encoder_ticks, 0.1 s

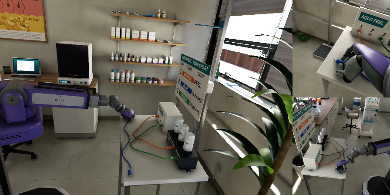R joints 5 80 40 11 -38 20, 699 3 876, 15 38 -91, 92 -39 -1, 0, tips 18 34 103, 19 59 104, 7 36 86, -8 31 78, -18 32 70. Torso joints 648. Base. Camera 172 -1052 1523, 50 79 -37, 86 -50 9
2101,2954,40,2176,1618,2279,0,18,34,103,19,59,104,7,36,86,-8,31,78,-18,32,70,648,0,0,2048

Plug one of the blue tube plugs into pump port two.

2101,2953,40,2176,1619,2279,0,20,50,94,22,43,93,7,35,83,-8,30,74,-17,31,67,648,0,0,2048
